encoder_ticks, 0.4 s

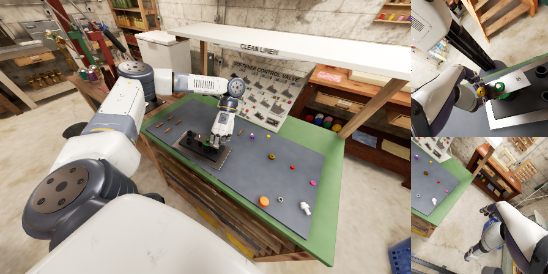R joints 72 111 -23 140 -69 86 -142, 291 -346 1195, 0 0 -100, 100 0 0, 96, tips 15 -12 123, 21 106 124, 4 106 125, -13 107 122, -28 104 102. L joints 95 47 -104 92 126 -99 -121, 452 239 961, -1 -1 -100, 96 26 -1, 17, tips 16 -29 124, 25 -61 125, 7 -62 124, -10 -43 55, -22 -42 51. Torso joints 693. Base. Head 37 47. Camera 115 48 1404, 54 41 -73, 60 -80 0
2869,3311,1786,3637,1269,3024,438,96,15,-12,123,21,106,124,4,106,125,-13,107,122,-28,104,102,3132,2580,865,3092,3477,921,672,17,16,-29,124,25,-61,125,7,-62,124,-10,-43,55,-22,-42,51,693,0,0,2048,2469,2583

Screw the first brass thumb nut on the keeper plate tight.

2874,3311,1785,3637,1271,3027,438,96,15,-12,123,21,106,124,4,106,125,-13,107,122,-28,104,102,3134,2568,864,3097,3460,897,641,3,21,-59,113,22,-48,120,6,-51,119,-10,-44,55,-21,-41,51,692,0,0,2048,2468,2583
